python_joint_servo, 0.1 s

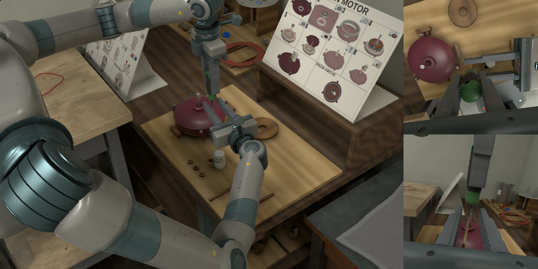R joints 32 12 -48 80 -65 38 -83, 619 169 200, 16 99 0, 99 -16 0, 34. L joints 69 31 -63 100 -106 108 55, 618 167 269, 0 0 -100, -12 -99 0, 33. Torso joints 841. Base. Camera 50 -782 1055, 36 66 -66, 84 -54 -8
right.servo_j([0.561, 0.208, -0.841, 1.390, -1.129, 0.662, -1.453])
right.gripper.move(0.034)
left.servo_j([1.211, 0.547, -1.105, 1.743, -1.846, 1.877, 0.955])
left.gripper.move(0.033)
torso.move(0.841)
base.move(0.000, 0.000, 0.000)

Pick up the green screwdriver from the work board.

right.servo_j([0.552, 0.231, -0.834, 1.412, -1.123, 0.668, -1.452])
left.servo_j([1.253, 0.599, -1.192, 1.760, -1.803, 1.804, 1.324])
left.gripper.move(0.000)
